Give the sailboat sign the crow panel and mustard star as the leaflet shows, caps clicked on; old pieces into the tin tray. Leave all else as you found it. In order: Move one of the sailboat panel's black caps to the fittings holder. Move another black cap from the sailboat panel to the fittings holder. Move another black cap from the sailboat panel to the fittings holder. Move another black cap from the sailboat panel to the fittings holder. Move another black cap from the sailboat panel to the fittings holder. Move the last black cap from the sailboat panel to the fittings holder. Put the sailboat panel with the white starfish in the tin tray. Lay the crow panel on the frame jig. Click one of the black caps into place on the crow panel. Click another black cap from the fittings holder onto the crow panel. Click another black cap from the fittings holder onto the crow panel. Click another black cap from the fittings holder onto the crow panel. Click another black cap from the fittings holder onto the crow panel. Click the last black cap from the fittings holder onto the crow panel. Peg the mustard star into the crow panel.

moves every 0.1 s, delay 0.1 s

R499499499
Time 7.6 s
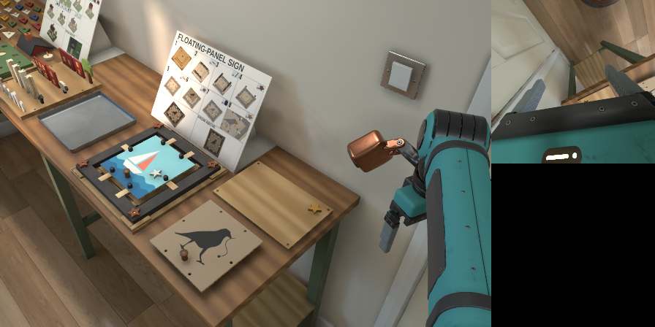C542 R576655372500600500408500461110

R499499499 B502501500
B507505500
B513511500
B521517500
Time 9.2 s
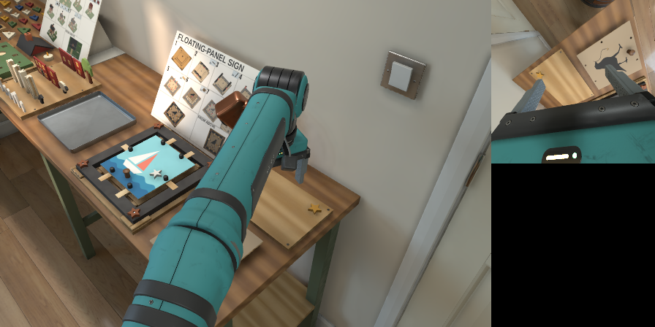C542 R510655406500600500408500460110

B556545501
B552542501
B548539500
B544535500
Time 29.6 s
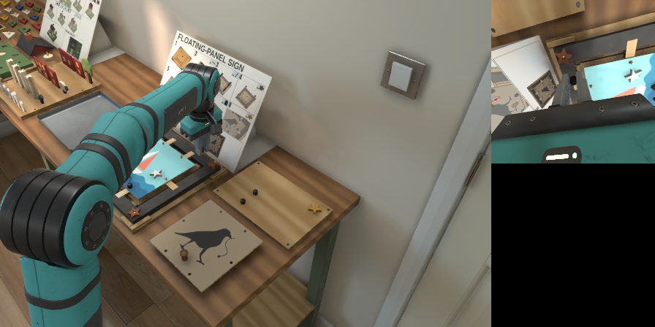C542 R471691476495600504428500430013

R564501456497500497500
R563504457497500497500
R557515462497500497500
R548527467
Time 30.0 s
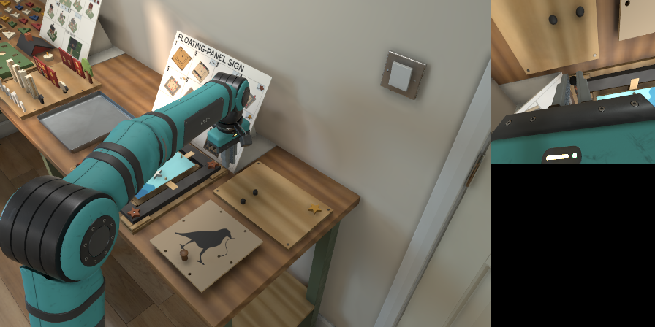C542 R490692464498600502428500430013

R533534477
R520534485
R509528492
R503522496500500499500
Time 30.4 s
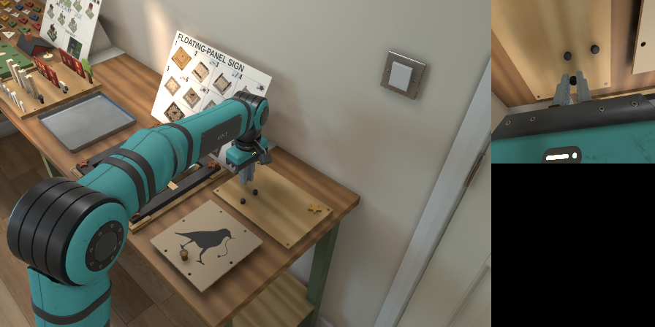C542 R500702457499600500428499430013

hold
R500506499500500500513
hold
hold
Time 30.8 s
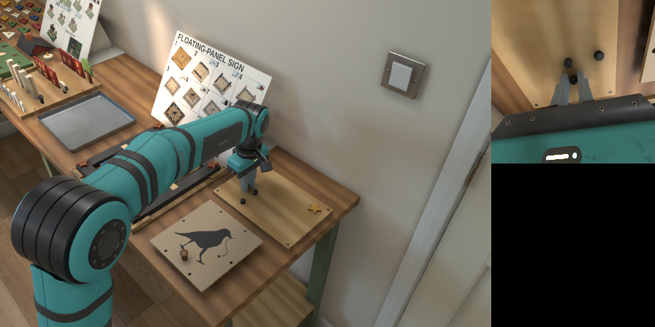C542 R501706456500600500428500430026

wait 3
R499492499
R499485499
R498477500
R495472501
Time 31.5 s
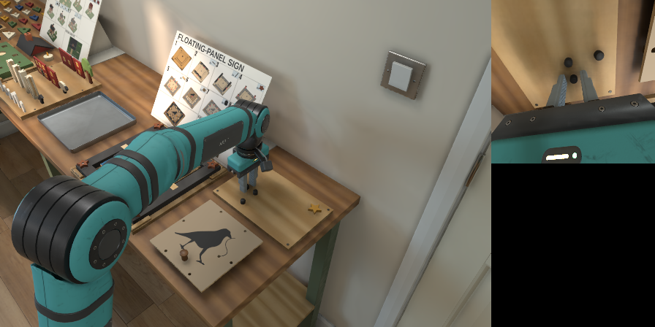C542 R501705456499600499428499430026

R483466506
R469463511
R452469517
R439478522
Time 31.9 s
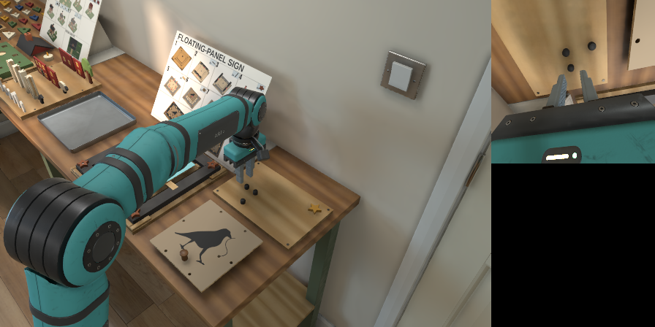C542 R497697458499600499428499430026

R431489525
R427494528
R426497528501500500500
R425498528
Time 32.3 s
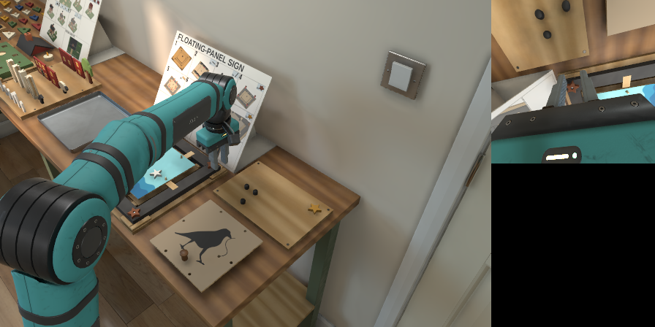C542 R476691466500600499428499430026

R425498528
R425498528
R425499528
R425499528
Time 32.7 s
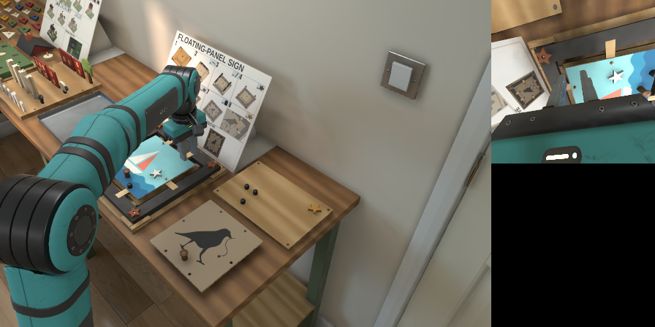C542 R457691474500600500428500430026

R425499528
R425499528
R426503527
R430508526
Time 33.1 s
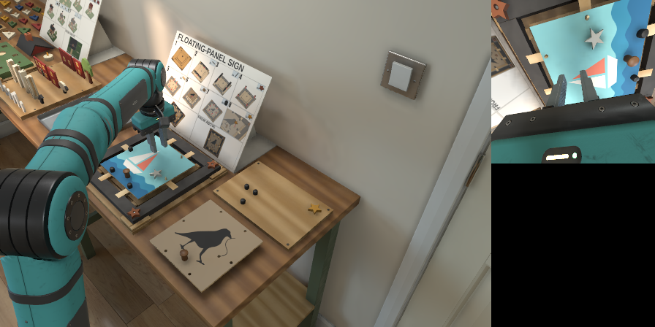C542 R434691483500600500428500430026

R444515520
R461521514
R478524507
R490523502
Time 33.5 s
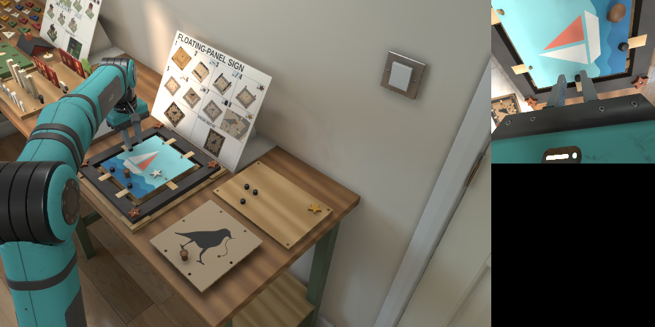C542 R416695490500600500428500430026

R496516500
hold
hold
hold
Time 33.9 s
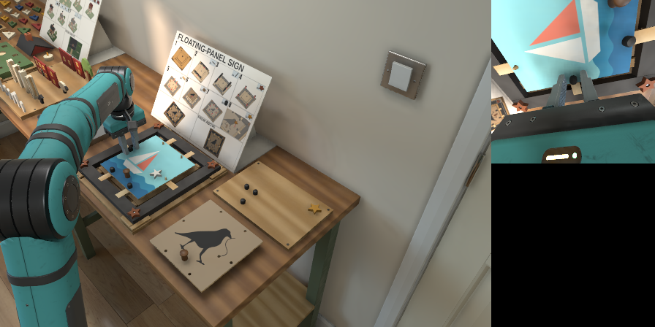C542 R413701491500600500428500430026

hold
R499499499500500500474
hold
hold
hold
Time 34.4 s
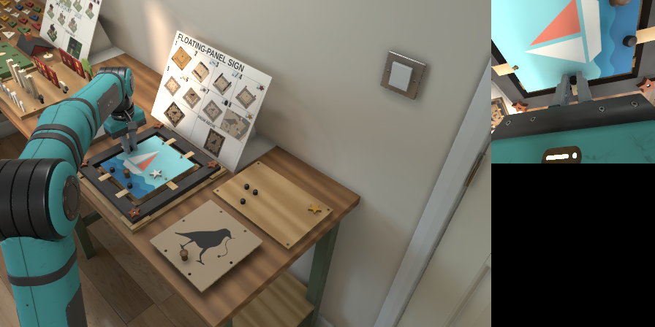C542 R413701491500600500428500430013

R500499499501500501500
R500499499505500504500
R500499499508500508500
R500499499508500508500
hold
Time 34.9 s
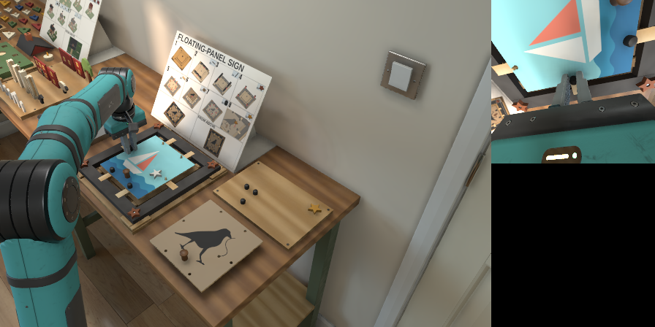C542 R413701491497600503428500430013

hold
hold
hold
R499494499
